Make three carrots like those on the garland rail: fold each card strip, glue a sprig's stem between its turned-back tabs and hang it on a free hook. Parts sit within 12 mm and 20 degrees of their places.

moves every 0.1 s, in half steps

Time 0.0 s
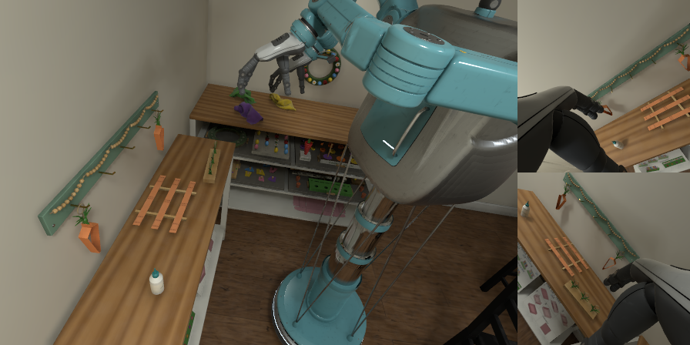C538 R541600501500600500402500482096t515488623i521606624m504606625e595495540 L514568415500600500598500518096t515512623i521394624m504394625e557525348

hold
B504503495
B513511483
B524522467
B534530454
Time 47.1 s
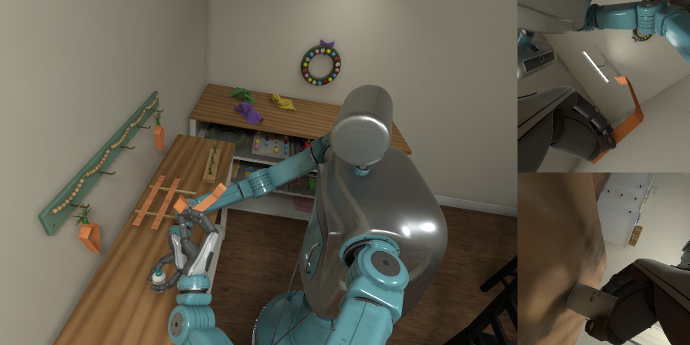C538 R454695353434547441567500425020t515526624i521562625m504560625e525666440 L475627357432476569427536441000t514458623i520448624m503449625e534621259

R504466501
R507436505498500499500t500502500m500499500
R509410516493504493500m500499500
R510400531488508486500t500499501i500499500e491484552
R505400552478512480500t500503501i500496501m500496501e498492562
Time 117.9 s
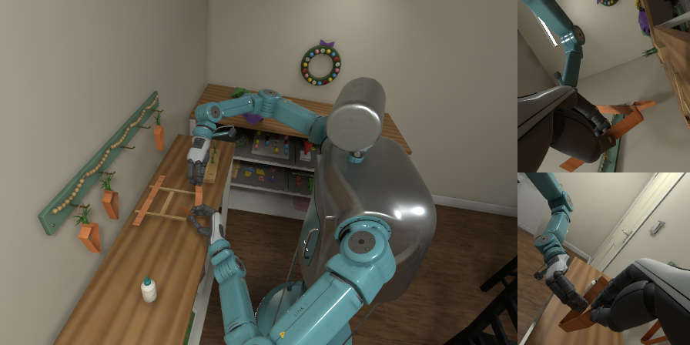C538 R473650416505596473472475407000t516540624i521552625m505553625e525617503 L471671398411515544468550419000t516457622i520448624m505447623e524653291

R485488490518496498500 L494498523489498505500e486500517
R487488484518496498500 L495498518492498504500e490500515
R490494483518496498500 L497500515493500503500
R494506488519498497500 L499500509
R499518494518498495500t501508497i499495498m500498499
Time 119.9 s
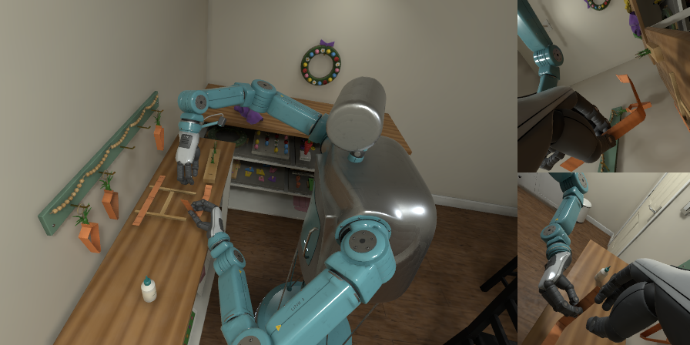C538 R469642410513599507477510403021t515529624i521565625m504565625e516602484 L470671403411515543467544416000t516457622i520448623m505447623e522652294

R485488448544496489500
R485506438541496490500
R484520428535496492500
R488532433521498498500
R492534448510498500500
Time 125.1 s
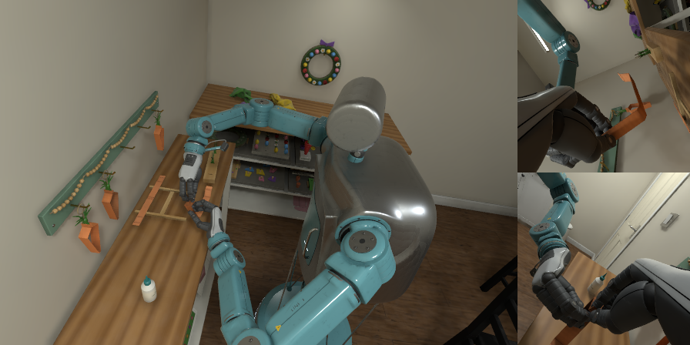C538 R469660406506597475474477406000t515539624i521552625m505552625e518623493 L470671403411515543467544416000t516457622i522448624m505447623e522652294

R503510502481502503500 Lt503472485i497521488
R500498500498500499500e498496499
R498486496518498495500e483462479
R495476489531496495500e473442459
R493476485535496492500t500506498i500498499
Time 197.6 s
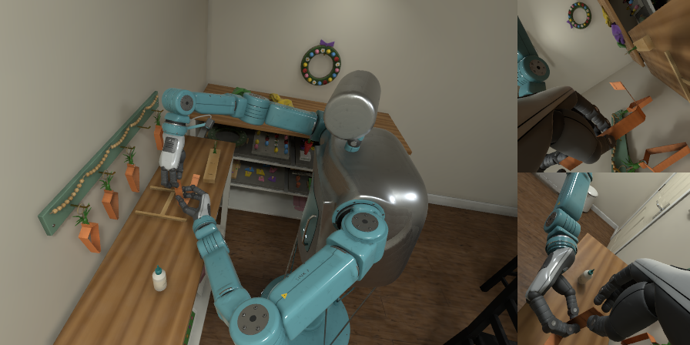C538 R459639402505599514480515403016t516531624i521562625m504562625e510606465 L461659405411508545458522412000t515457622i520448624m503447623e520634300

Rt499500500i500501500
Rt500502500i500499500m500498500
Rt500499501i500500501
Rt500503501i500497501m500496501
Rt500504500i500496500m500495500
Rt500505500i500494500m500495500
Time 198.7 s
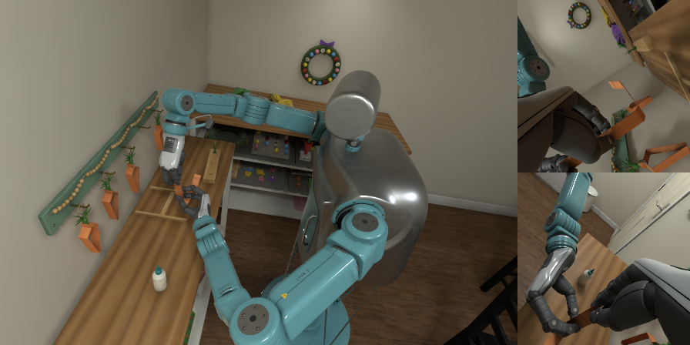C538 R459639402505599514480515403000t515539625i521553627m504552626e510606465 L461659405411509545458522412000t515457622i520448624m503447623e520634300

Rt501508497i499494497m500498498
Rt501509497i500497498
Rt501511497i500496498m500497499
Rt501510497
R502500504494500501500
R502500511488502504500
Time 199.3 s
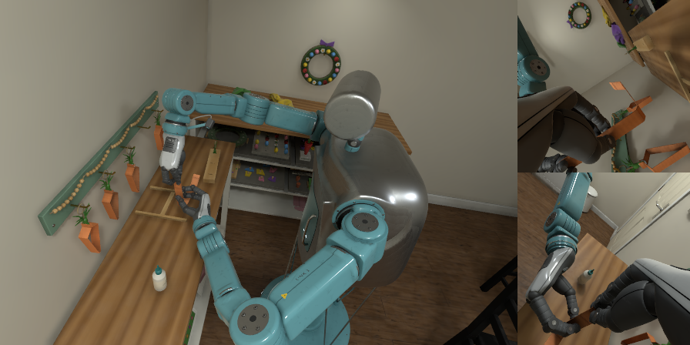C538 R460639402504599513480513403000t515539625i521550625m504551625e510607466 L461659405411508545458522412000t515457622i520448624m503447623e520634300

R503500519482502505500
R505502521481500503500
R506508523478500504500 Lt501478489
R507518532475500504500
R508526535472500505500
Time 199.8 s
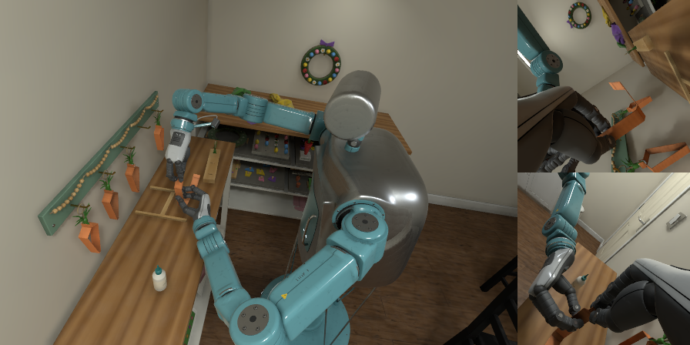C538 R461640407500600494479494402000t515539625i521550625m504551625e511615482 L461659405411509545458522412000t515458622i520448623m503447623e520634300

R505526528475500504500
R503524517475500504500e516542550
R503520509475500504500
R501518508474500506500
R500514507474500506500
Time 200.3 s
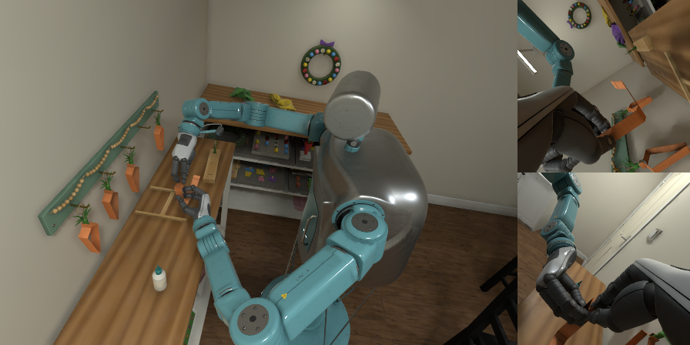C538 R462646411495596472480471406000t515539625i521550625m504551625e515627495 L461659405411509545458522412000t515458622i520449623m503447623e520634300

R501514506475500504500
R500514503475500504500
R500514503475500504500
R500514500475500504500
R500506500489500502500
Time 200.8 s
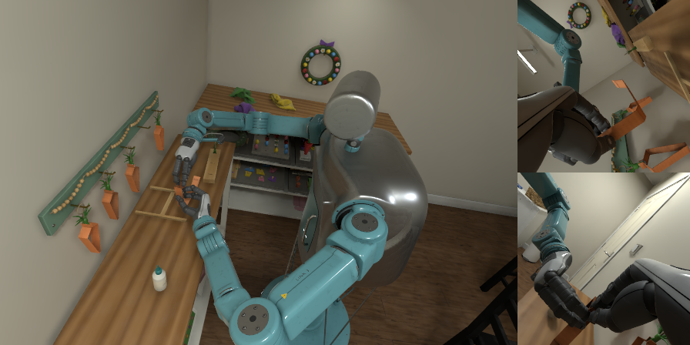C538 R461649411490586450481450416000t515539625i521550625m504551625e520639500 L461659405411509545458522412000t515458622i520449623m503447623e520634300

R500494500509500497500
R501480498526498494500
R499472494535498492500
R499472492535500492500t500506499i500499500m500499500
R498474489533500494500t500499500i500501500m500500499
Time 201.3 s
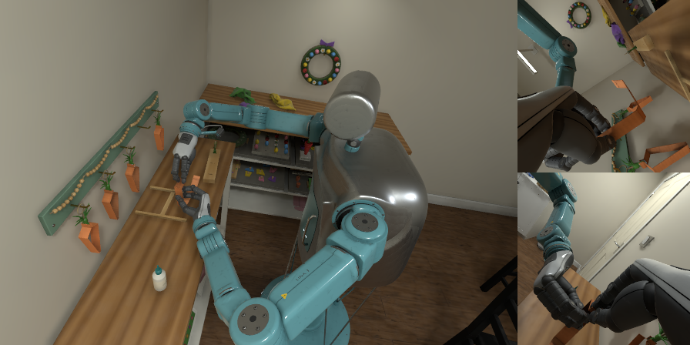C538 R461644411495595468480468407000t515538625i521550626m504551625e515628496 L461659405411508545458522412000t515458622i520449623m503447623e520634300

R498482489525500496500m500501500
Rt500498500i500501501m500502500
R498496499t500499499i500503501m500503500
Rt500498500i500504501m500503500
Rt500493499i500512500m500508500
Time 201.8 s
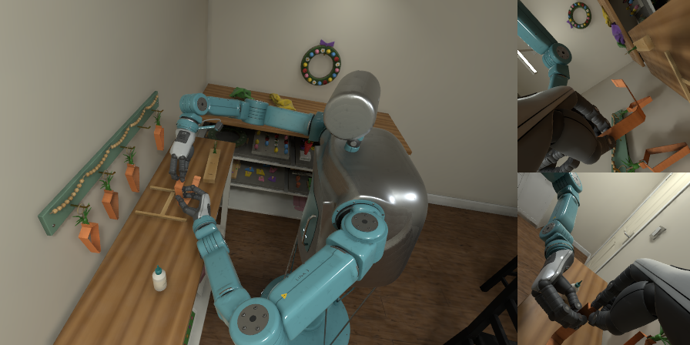C538 R461642410497598479479479404002t515536625i521553626m504553625e513622491 L461659405411508545458522412000t515458622i520449623m503447623e520634300

Rt500491499i500511499m500511500
Rt500495500i500511499
Rt500498500i500505499m500505501
hold
R502496501t500499500i500502500m500502501
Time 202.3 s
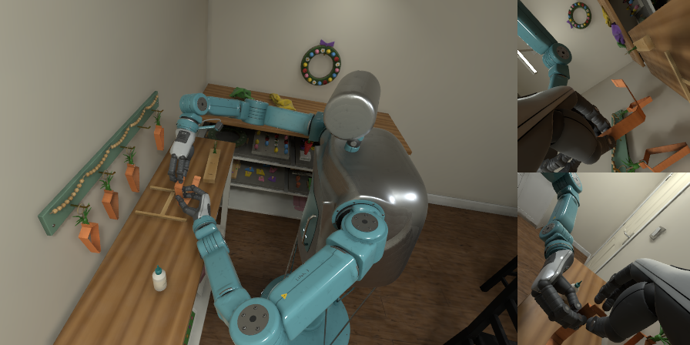C538 R461642410497598479480479404021t515529624i521564625m504565625e513622491 L461659405411508545458522412000t515458622i520449623m503447623e520634300

R498474506500498507500t500495500i500506500m500506500e503480507 Li499525484m502511493
R495452511499494519500t500498500i500502500m500502500
R490458510500488534500t500494500i500506500m500506500
R487484505500484546500t500498500i500501500m500501500 L501498496
R481498503499484553500t500494500i500505500m500505500 L506482475505502506500
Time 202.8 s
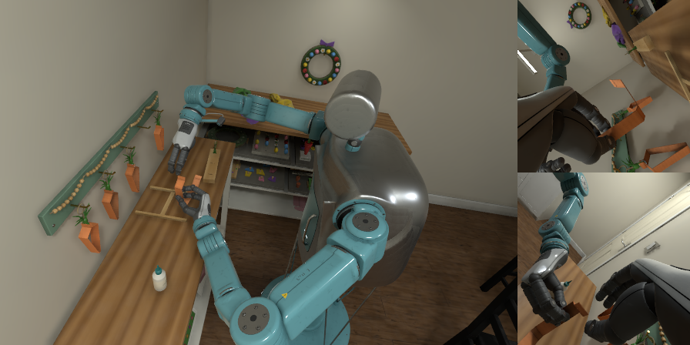C538 R459635412481596478489476404031t515524625i521570625m504570626e514619494 L461659405411508545458522412000t514458622i520449623m501447623e520634299

R481502503500484556500t500498500i500501500m500501500 L511460449514504512500
R482502505500482556500t500495500i500505500m500505500 L519442428519506515500
R481504503498482555500t500499500i500502500m500502500 L520434419522508518500
R479504505498482555500t500495500i500505500m500505500e513530524 L522432416522510520500
R479504505498482555500t500498500i500501500m500501500 L522432413522510520500
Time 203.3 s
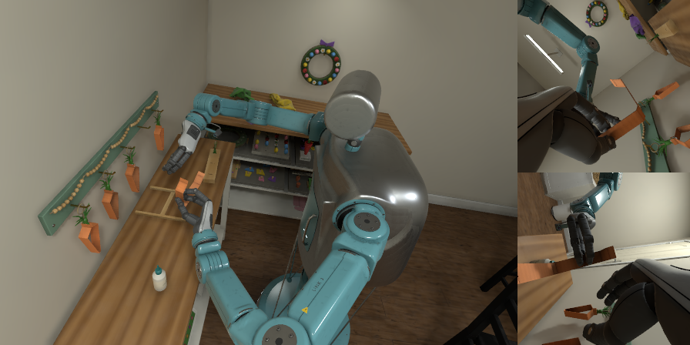C538 R453634412442576471517477404040t515520624i521574625m504575626e518627501 L465646390413492549451529418000t514458622i520449623m501447623e531628288

R477504506500482556500t500495500i500505500m500505500 L522430413522508520500
R478506504500484556500t500498500i500501500m500501500 L522430413523508519500
R478510500501484554500t500495500i500505500m500505500 L522430413523508519500
R481518492501482554500t500498500i500501500m500501500 L520432416522508520500
R491534472502480553500t501494500i500506500m500505500 L515440425521508519500
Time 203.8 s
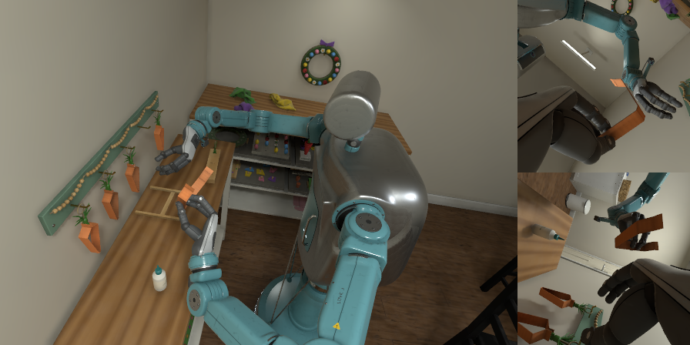C538 R446635412416536459542493409051t515514625i522580626m504580626e521639502 L471625365422465551438535430000t514458622i520449623m501447623e544623279

R500550454503482548500t501498500i500502500m500502500 L514452439517506514500
R517564434504488532500t500495500i500505500m500505500 L508470464511504508500
R529570423507494515500t500498500i500502500m500502500e500530466
R538572417508498499500t500497500i500503500m500503500
R543570418508502489500t500498500
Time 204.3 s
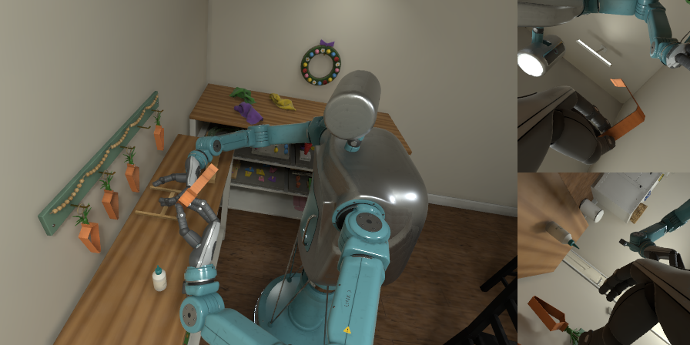C538 R450650395414519452550508414060t515509625i522585626m504584626e521650494 L473618357426455551433536435000t514458622i520449623m501447623e548622277

R548568417508504481500m500502500 L500502500
R548566417506506477500
R550566418507508473500
R547566418508508471500
R542568422508508471500
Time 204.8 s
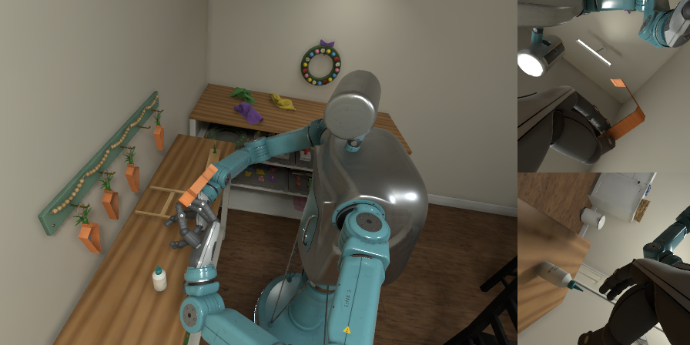C538 R463669374418539458547503412063t515508625i522586626m504586626e521658477 L473618357426455551433536435000t514458622i520449623m501447623e548622277

R532572427507508473500
R509572445505506482500 Lt500477489m504511493
R488566465502502490500
R483540486 Lm501510494
R492514494 Lm497505497
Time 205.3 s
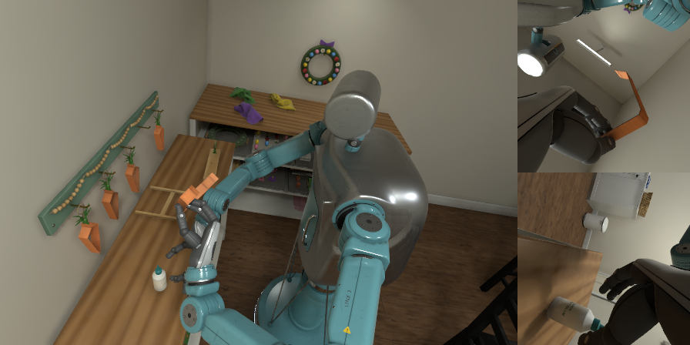C538 R465686362423552463543500410063t515508625i522586626m504586626e523661463 L473618357426455551434536435000t514459622i520450623m508447623e548622277

R498500499
Lt503476488i499523485m500509494
Lt504474488i499524485m500513493
R494506498e493490500
R483516493e486478492 Lt506473488
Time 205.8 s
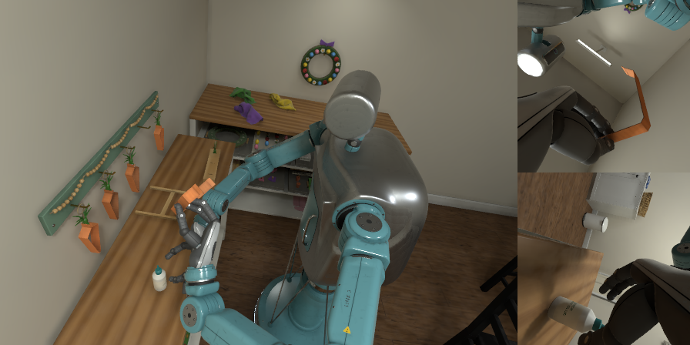C538 R464686361423552463543500410063t515508625i522586626m504586626e522660463 L473618357426455551433536435000t511459622i520452622m505446623e548622277

R476526486e481468482 Lt506472486i499522486m500512494
R470530484e481464472
R467530484e487468466
R469528485e495482462 Lt507471485m501512493
R478520490500502500500t500504500i500495500m500495500e502494470
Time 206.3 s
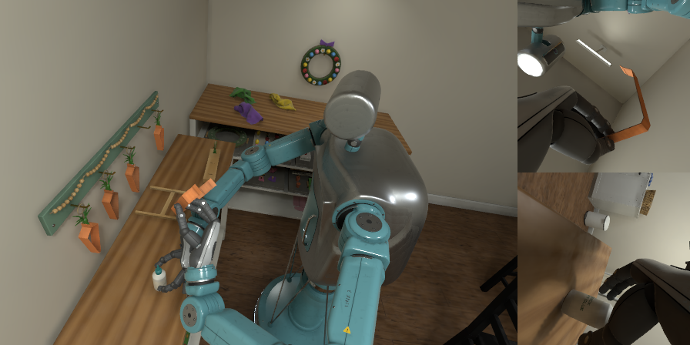C538 R457693358423552463543500410063t515508625i522586626m504586626e519653456 L473618357426455551433536435000t511460623i520452622m504446623e548622277

R491510496
R497502500t500504500m500495500
Rt500504500i500495500m500494500 Lt508471485
Rt500504500i500495500m500494500
Rt500504500i500495500m500494500
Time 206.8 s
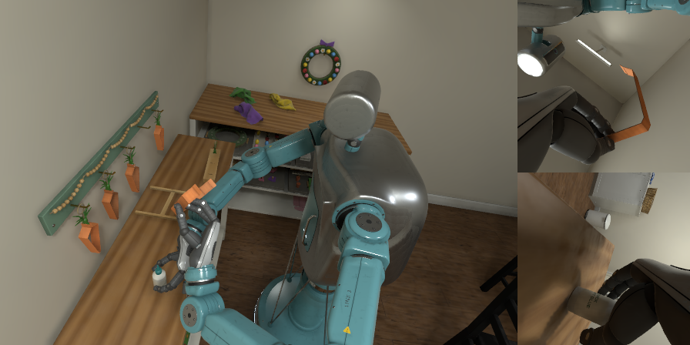C538 R455695357423552463543500410051t515513625i522579626m504579626e519653454 L473618357426455551433536435000t512459623i520452622m504446623e548622277

Rt500504500i500495500m500494500
Rt500504500i500494500m500494500
Rt500504500i500494500m500494500 Lt509471485i499522487
Rt500505500i500494500m500494500
Rt500505500i500494500m500494500
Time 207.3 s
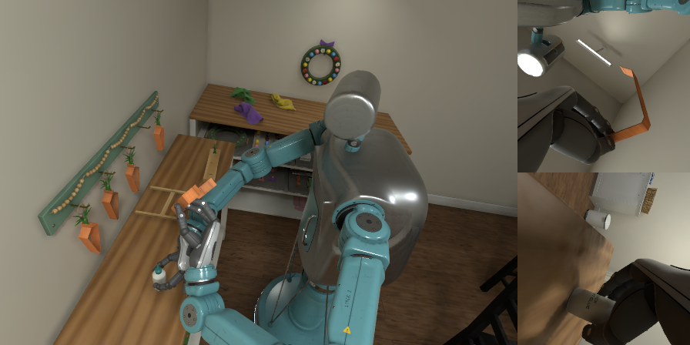C538 R455695357423552463543500410035t515519625i522570626m504569626e519653454 L473618357426455551433536435000t512460623i520452623m504446623e548622277

Rt500505500i500494500m500494500
Rt500501500i500499500m500494500
Rm500494499 Lt510470484
Rt500504499i499496499m500498499
Rt500509499i499494499
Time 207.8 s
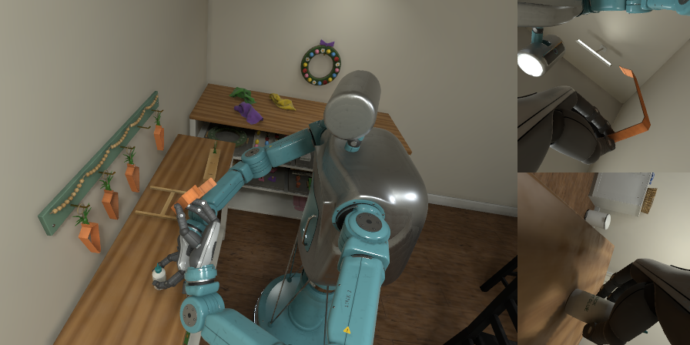C538 R455695357423552463543500410029t515520625i521567626m504562626e519653454 L473618357426455551433536435000t513460623i520452623m504447623e548622277

Rt501512498i499492498m501498499
Ri500493498
Rt501510498
hold
hold
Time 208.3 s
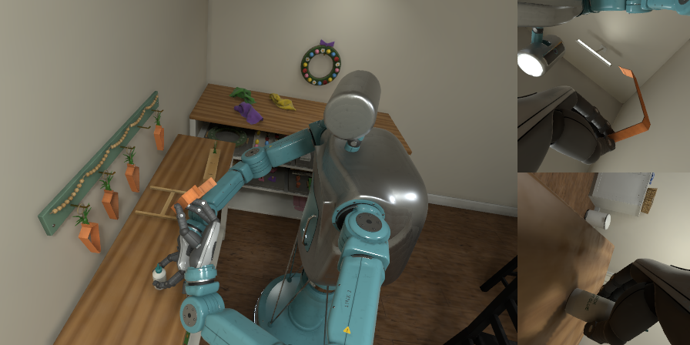C538 R455695357423552463543500410027t515522625i521566626m504562626e519653454 L473618357426455551433536435000t513460623i520452623m504447623e548622277

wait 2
Lt511469484i499522486
R503482500
R506450502500500497500
R507418507496502492500e470450535
R507396517490504483500
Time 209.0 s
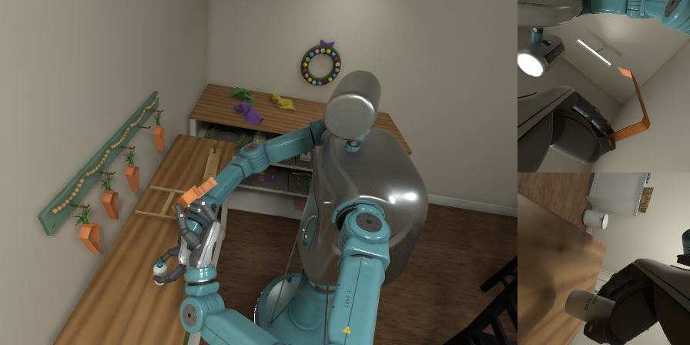C538 R456686357424553463542498409027t515522624i521566626m505562626e516648458 L473618357426455551433536435000t513460623i520452623m504447623e548622277

R502398528483508471500
R496410541480510459500
R488426548474510453500
R486434551473512452500
R485440553473512452500 Lt512469483i499521487
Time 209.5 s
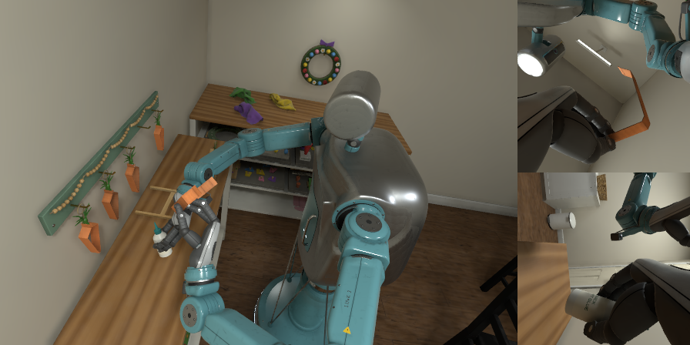C538 R455664368442570457528468410027t515522624i521566626m505562626e513642470 L473618357426455551433536435000t513460623i520452623m504447623e548622277

R486440551473512452500
R484440550474512450500
R484440550474512450500
R486442551473512452500
R486444551473514452500
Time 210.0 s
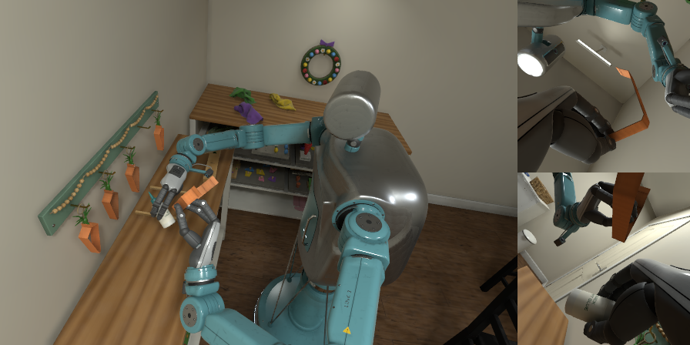C538 R453649381470577444498441420027t515522624i521566626m505562626e513640478 L473618357426455551433536435000t514460623i520452623m504447623e548622277

R485444553474514450500
R485444553474512450500
R486444551473512452500
R484444550473512452500e504484529
R486444551473512452500
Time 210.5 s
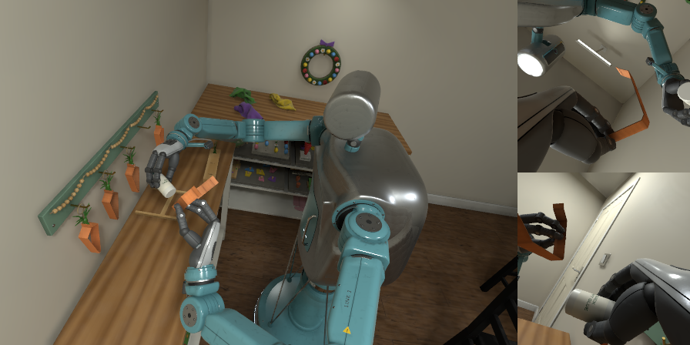C538 R450634393496569428460433438027t515522624i521566626m505562626e514638485 L473618357426455551433536435000t514460623i520452623m504447623e548622277

R489446551476512451500
R496452548477512450500 Lt512468482m500510494
R502454543477512450500
R511458540478510448500 L500508514503498500500
R520462534481508447500 L496522541508498496500e464506516
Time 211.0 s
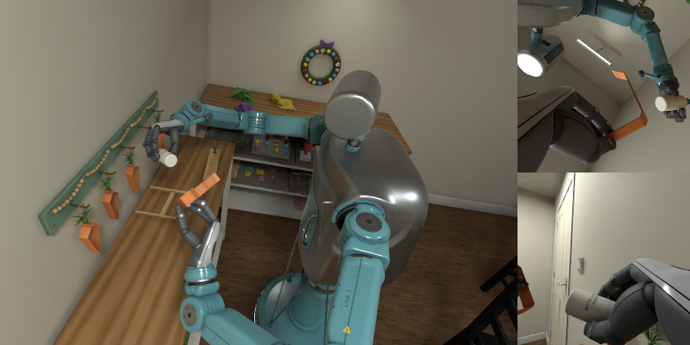C538 R451620405515549414427447457027t515522624i521566625m505562626e516635494 L473618358426455550434537435000t514460623i520451623m502448623e547623278

R531470529483508447500 L492538568514498490500
R540478523486506444500e522474557 L488548587518498488500
R552482517487504442500e524470556 L490554595522496486500
R561488511488502443500e527470553 L490554598522496486500
R571494506491498443500t502509499m499497499 L491552589521498488500
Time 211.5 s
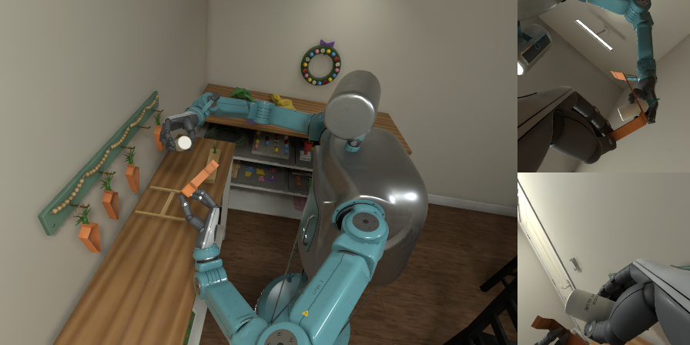C538 R463614410529526408407485466027t515522624i521566625m504562626e522628509 L471630379420456541440553441000t514460623i520451623m502448623e529632290

R579498502493496444500 L491544576517498490500
R578504496495496448500 L495530553512498494500
R573506493498494454500 L499514526505498496500
R556506493498494467500 Lm503509495
R528502495500498483500
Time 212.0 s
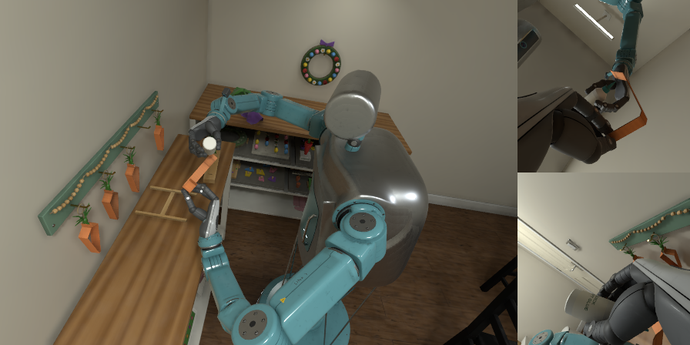C538 R482614409540508409410522463027t515522625i521566625m503562626e529623518 L469637391417456536444562445000t515460623i520451623m503448623e522640300

R506500499501500496500
hold
hold
R506514499
R511526498
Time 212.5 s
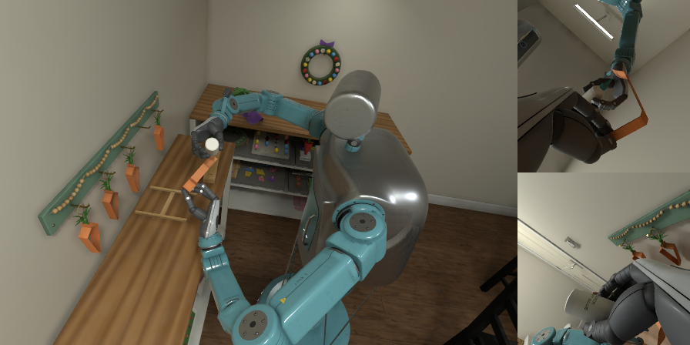C538 R483614409540507409410524463027t515522625i521566625m503562626e529623518 L469637390417456536444562445000t515459623i520451623m506447623e522640300

R509526501
R504518505
R501510506
Re502496504
R496498502
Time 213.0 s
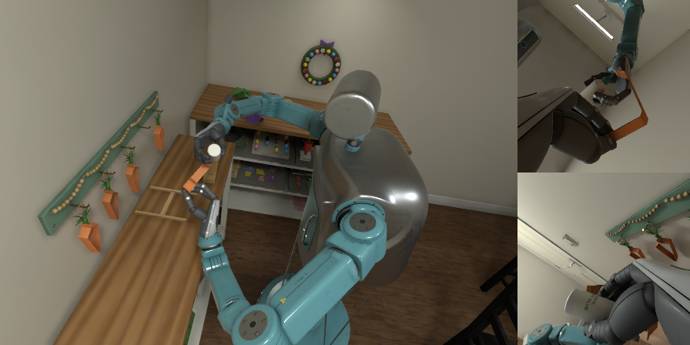C538 R484619410540507409410524463027t515522625i521566625m503562626e530625519 L469637390417456536444562445000t515459623i520451623m506447623e522640299

R493494503
R491492503
R492494504
hold
R498498499
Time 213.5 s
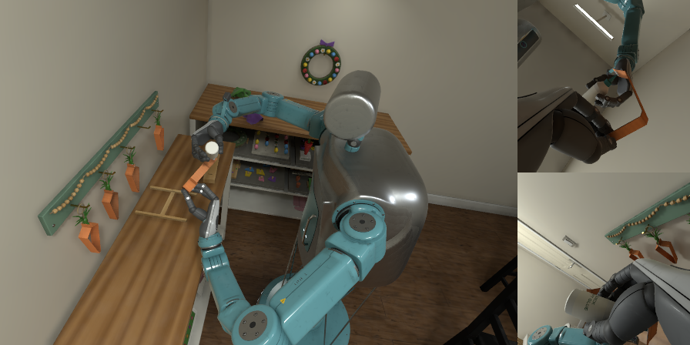C538 R482618411540507409410524463027t515522625i521566625m503562626e530625519 L469637390417456536444562445000t515459623i520451623m506447623e522640299

R500486486 Lt512468482
R499474473497498500500 L500500500501502498500
R496472461491496503500 L498502499510506492500
R488478455480492508500 L498502499521512483500
R480482442469488510500 L499502502530516475500
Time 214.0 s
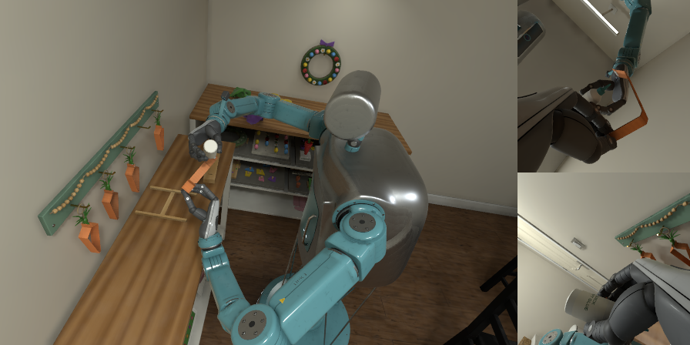C538 R481612403543502410411519458027t515522625i521566625m503562626e525626513 L469637390417459536445568452000t515460623i520451623m506448623e522642300

R474484433462484512500 L499502502535520471500
R474488426461484514500 L499504502536522469500
R474496426458484515500 L499504502538520470500
R474502426458484515500 L499504502538520470500e495516518
R474508428461486514500 L500504500535520471500
